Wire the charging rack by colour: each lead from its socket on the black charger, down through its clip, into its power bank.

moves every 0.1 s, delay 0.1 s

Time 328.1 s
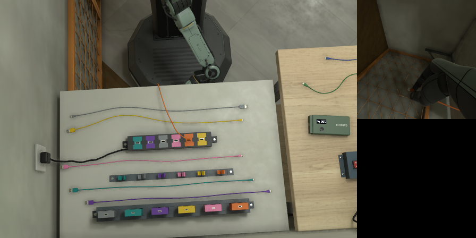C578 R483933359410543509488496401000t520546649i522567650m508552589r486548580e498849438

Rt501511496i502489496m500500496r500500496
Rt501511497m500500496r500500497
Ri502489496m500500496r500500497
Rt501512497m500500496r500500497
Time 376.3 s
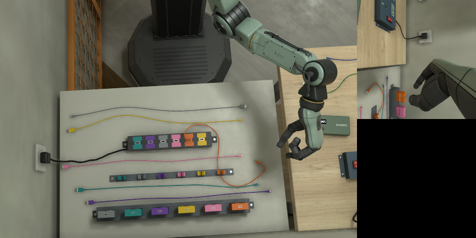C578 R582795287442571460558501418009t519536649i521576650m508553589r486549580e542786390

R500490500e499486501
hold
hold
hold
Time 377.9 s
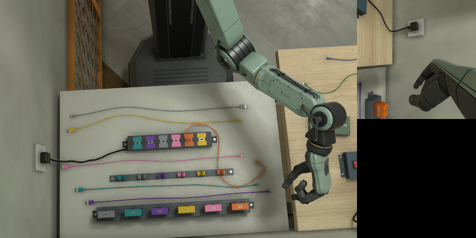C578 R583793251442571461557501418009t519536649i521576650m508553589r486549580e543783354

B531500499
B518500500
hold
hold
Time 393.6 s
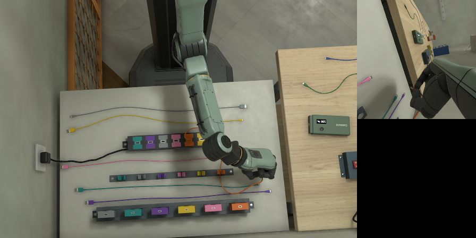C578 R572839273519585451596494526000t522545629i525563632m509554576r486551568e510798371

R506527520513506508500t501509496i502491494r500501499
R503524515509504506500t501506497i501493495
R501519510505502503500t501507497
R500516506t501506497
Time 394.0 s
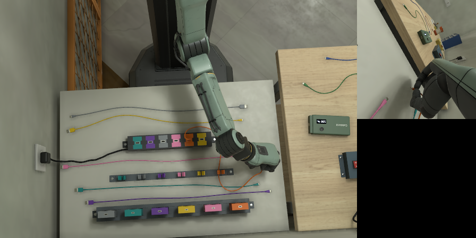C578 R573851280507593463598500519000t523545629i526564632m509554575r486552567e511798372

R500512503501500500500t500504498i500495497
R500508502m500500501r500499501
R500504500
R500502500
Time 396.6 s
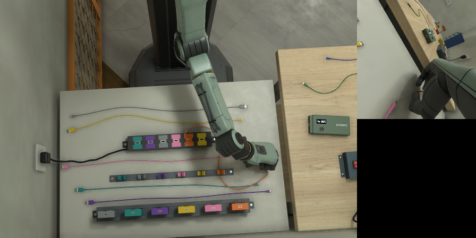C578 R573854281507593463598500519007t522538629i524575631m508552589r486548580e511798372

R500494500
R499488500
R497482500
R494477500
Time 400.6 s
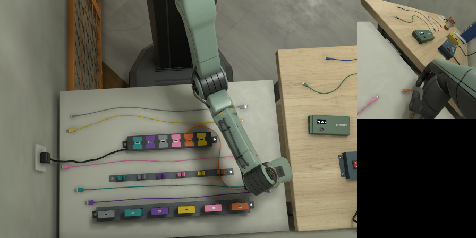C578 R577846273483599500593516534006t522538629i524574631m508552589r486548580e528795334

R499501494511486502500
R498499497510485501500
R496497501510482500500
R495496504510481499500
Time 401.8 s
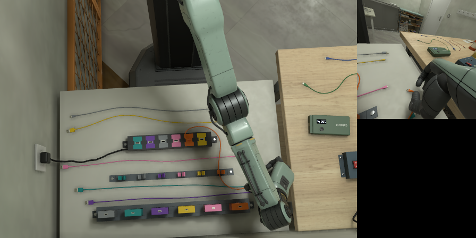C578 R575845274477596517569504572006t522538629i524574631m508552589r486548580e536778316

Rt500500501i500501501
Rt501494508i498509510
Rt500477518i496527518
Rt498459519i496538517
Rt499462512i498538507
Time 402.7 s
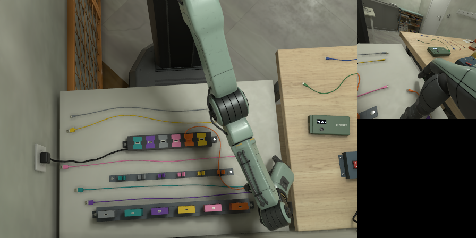C578 R575845274477596517569504572079t520490648i520623649m508552589r486548580e536778316

hold
hold
Rt500499500
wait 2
Rt500502501i500498501
R500501501t500506501i500495501
Rt500509501i500491501
R500501501501499500500t500510500i500490500
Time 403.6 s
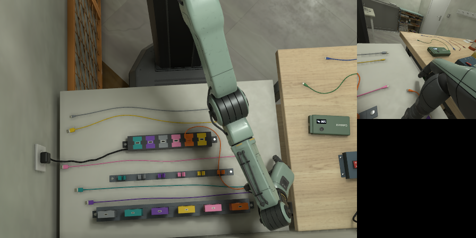C578 R575845274477596517569504572073t520493649i520618650m508552589r486548580e536778316

R500501501t500510500i500490500
R501501501t500510500i500490500
R500502502t500511500i500490500
R500502502501499500500t500511500i500489500
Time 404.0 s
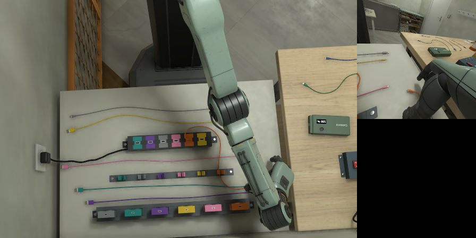C578 R575846274477596518569503572054t520505649i520604650m508552589r486548580e537778316

R500501502t500512500i500489500
R500501501t500511500i500489500
R500502501500499500500t500510500i500489500
R500501501t500509500i500489500
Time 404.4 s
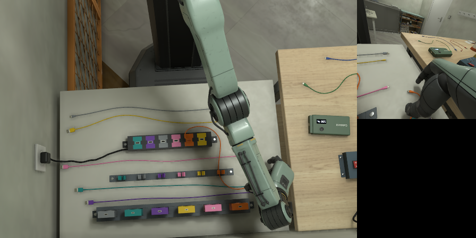C578 R575846275477595518568502574033t520519649i520591650m508552589r486548580e537777316

R500501501t500509500i501489500
R500501502501499500500t500509500i501489500
R500501502t500510500
R501501501t500510500i500494500
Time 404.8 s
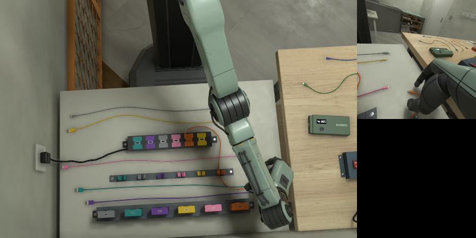C578 R575847276476595519567502574018t520528649i521579650m508552589r486548580e537777316

R500502502t500500499i500498500
R500501502501499500500t500504499i501492499m500500499r500500498
R500501502t500501500i500498500m500501500r500500499
R501501501
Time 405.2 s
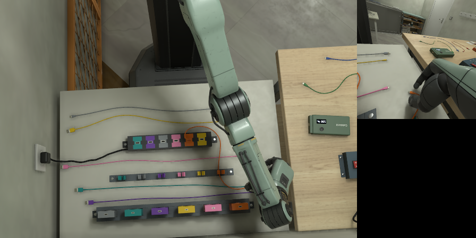C578 R575847276476595519566501575009t520534648i521573650m508552589r486548579e538777316

R500502501t500503500m500500501r500500501
R500502501500499500500t500502500i500498500
Rt500507498i501492497m500500498r500500498
R500501501501499500500t500501500i500501500m501500500r501500500
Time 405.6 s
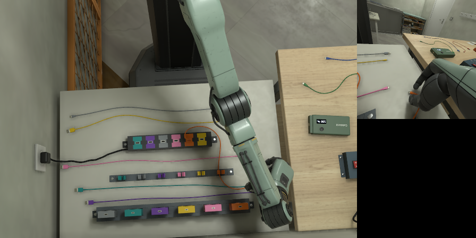C578 R575848277476595519566501576004t520538648i521571650m508552589r486548579e538777316

R500501502t500501501m500500501r500500501
R501501502m500500501r500500501
R500501502500499500500
R500501501
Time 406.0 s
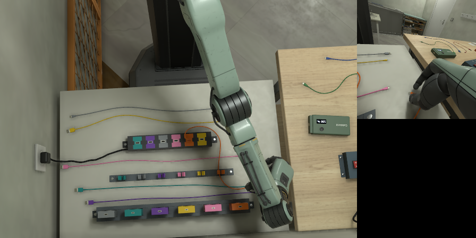C578 R575849278476595520565500576005t520539649i521574650m508553590r487548580e538776316

hold
R500500500
hold
hold
R500502501
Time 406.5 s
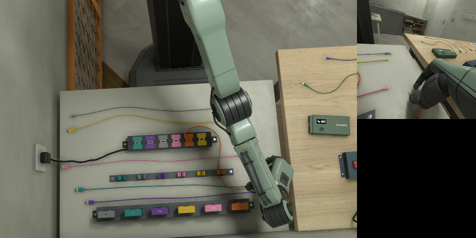C578 R575849278476595520564500576005t520539649i521574650m508553590r487548580e538776316

R500504501501500499500
R500506500
R500507499
R500507500
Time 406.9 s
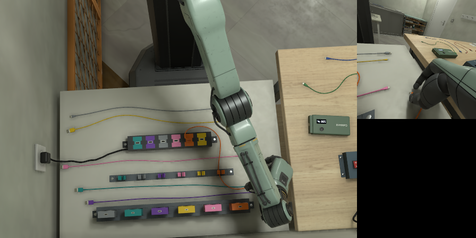C578 R575851278477595521564499576005t520539649i521574650m508553590r487548580e539775314

R500505501
Rt499499500
hold
hold
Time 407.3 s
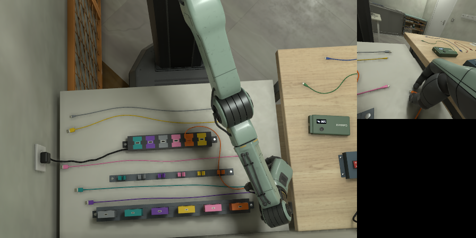C578 R575852278476595520564500577005t521539649i521574650m508553590r487548580e539774314

Rt498505500i500496500
R499504501t498505500i500495500
Rt499505500i501495500
Rt499507499i501494500
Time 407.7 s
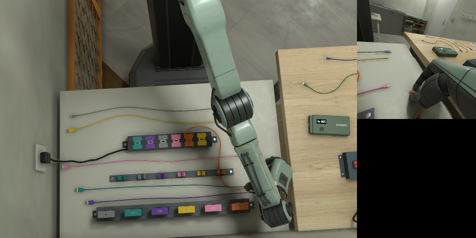C578 R575852277476595520564500576001t521541649i521570650m508553590r487548580e539774314

Rt499507499i501495500
Ri500494500
Rt498506500i500498500
Rt499505498i501495498
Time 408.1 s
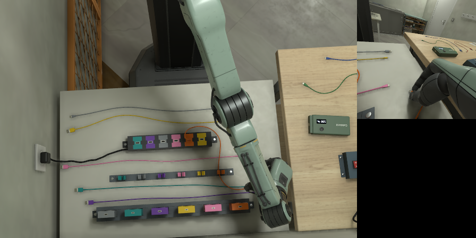C578 R575852277476595520564500576000t521544649i522566651m508553590r487548580e539774314

Rt499507497i501493497m500500497r500500498
Rt499510497m500500496r500500497
Rt499513497i500495499r500500496
Rm500500497
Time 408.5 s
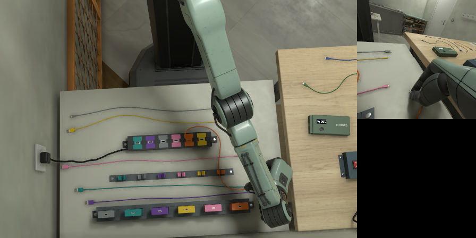C578 R575852278476595520564500577000t521545649i523559649m508553586r487548577e539774314

Rr500501498
hold
hold
hold
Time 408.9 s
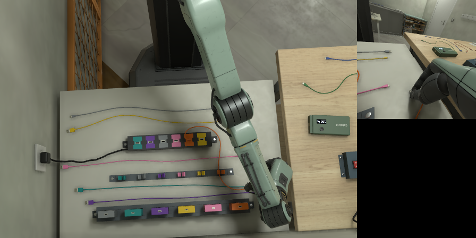C578 R575852277477595520564500576000t520547649i522561650m508553584r487549575e539774314

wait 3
Rt501510497i501494498m500500499r500500499
hold
hold
R500504503500501500500t500505499i500497499
R500502503t499500500i500501500m500500501r500500501
R500499502500502500500t500499500
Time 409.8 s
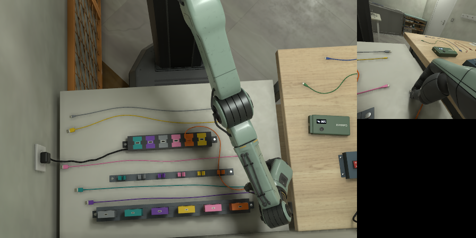C578 R575852278477595520565500576000t520547650i522561650m508553583r487549574e538775315

R500496502500503501500i500501500
R500491500500506504500t501499500i500501500
R499488498499510506500t500498500i500503500m500500501r500500501
R496490494497515505500t500496499i499507500m500500503r500499503
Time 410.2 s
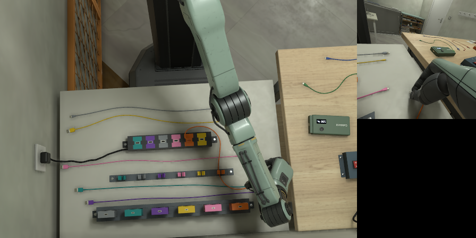C578 R575848278474594522572504569000t520545650i522563650m508553584r487549575e537778317

R490494488496520504500t499493499i498510500m500500504r500499504
R482498482494524503500t499490499i498512500
R475500479492526502500t500490500i499511500m500500502r500500502
R469499483491525502500t500493500
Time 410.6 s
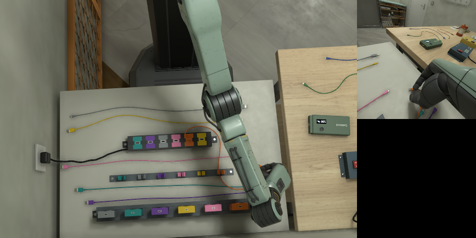C578 R570847272476594522589512544007t519537648i521574650m508553588r487548579e528786322

R465498489490523503500m500500501r500500501
R462497495491523504500
R459495499492523506500
R463494502493520506500
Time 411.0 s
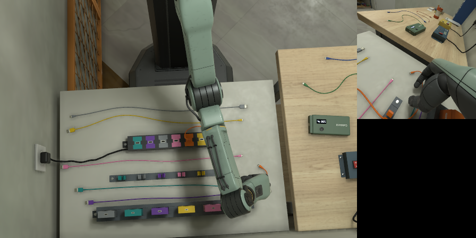C578 R551845267478596517598522502014t520532649i521579650m508553589r487548580e517797335

R474496504495515505500
R485498503498509503500
R495499501
R499500500
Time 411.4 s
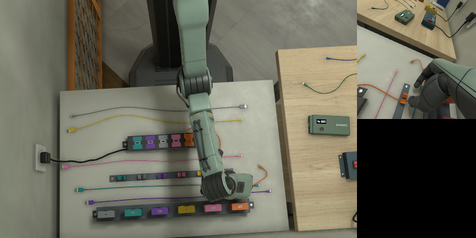C578 R543843268477596516596525485014t520532649i521579650m508553589r487548580e513801341

hold
hold
hold
B499500500
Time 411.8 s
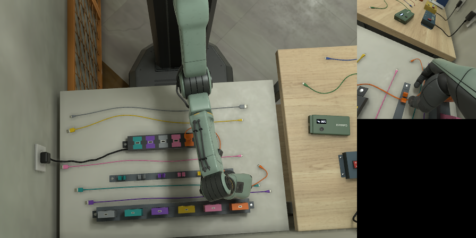C578 R543843268477596516596526486014t520532649i521579650m508553589r487548580e513801341

B492500500
B481500500
B468500500
B458500500
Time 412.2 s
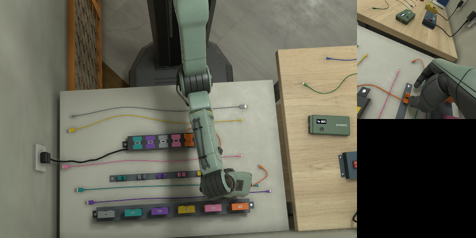C578 R543844273477596517596526486014t520532649i521579650m508553589r487548580e513801349

B451500500
B448500500
B448500499
B452500499
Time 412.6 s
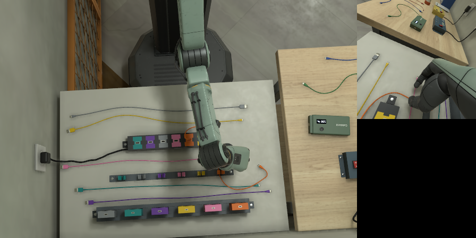C578 R542843296477596516596526486014t520532649i521579650m508553589r487548580e512801371

B458500500
B469500500
B481500500
B493500500
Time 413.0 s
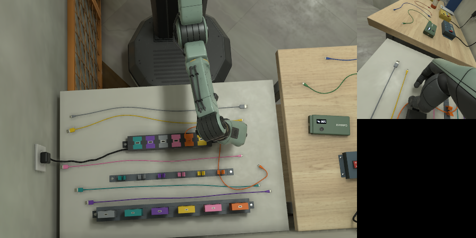C578 R541843314477596516596526486014t520532649i521579650m508553589r487548580e511801386

hold
hold
hold
hold
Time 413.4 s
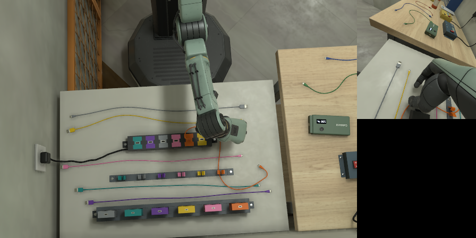C578 R541844313477596516596526486014t520532649i521579650m508553589r487548580e511801386

R496497503499505500500
R492496502498510500500
R486493502497517499500
R482489503496524497500
